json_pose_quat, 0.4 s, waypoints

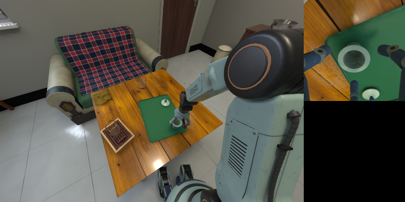R 367 -8 793, 1 1 -100, 63 78 1, 93, tips 0 -55 146, 47 27 146, -47 27 147. Base. Camera 53 203 1431, 62 -5 -78, -9 -100 0
{"arm": {"position": [0.367, -0.008, 0.793], "rotation": [0.003, 0.332, 0.943, 0.004], "gripper": 0.093, "thumb": [0.000, -0.055, 0.146], "index": [0.047, 0.027, 0.146], "middle": [-0.047, 0.027, 0.147]}, "base": [0.000, 0.000, 0.000]}

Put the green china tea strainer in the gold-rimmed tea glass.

{"arm": {"position": [0.378, -0.010, 0.784], "rotation": [0.004, 0.332, 0.943, 0.000], "gripper": 0.094, "index": [0.048, 0.027, 0.146], "middle": [-0.048, 0.027, 0.147]}}
